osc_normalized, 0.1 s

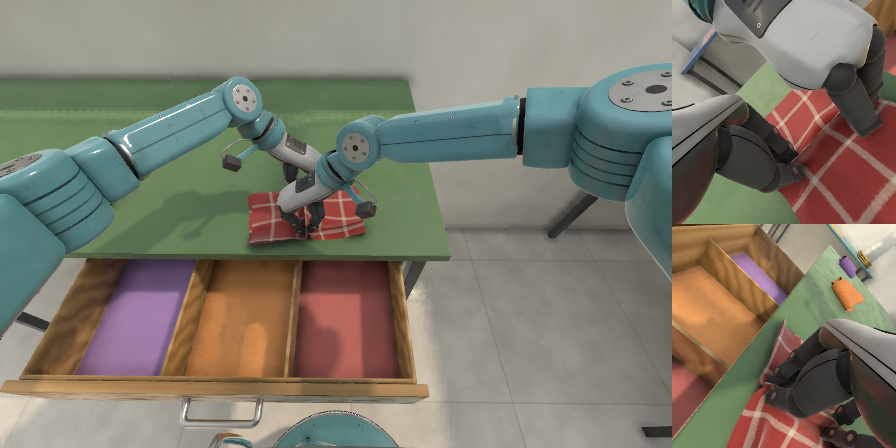R 497 62 815, 0 0 -100, 2 100 0, 0, tips 14 35 124, 21 49 125, 4 50 125. L 587 59 816, 0 0 -100, 2 100 0, 0, tips 15 -35 125, 21 -50 125, 4 -51 125. Base. Head 0 54. Camera 166 0 1287, 58 0 -81, 0 -100 0

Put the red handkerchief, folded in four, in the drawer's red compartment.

[0.001, 0.001, 0.094, 0.000, 0.000, 0.000, 1.00, -0.002, 0.006, -0.002, 0.000, 0.000, 0.000, 0.000, 0.000, 0.000, 0.005, 0.002, 0.093, 0.000, 0.000, 0.000, 1.00, 0.000, 0.000, 0.000, 0.000, 0.000, 0.000, 0.000, 0.000, 0.000, 0.000, 0.000, 0.000, 0.000, 0.000]
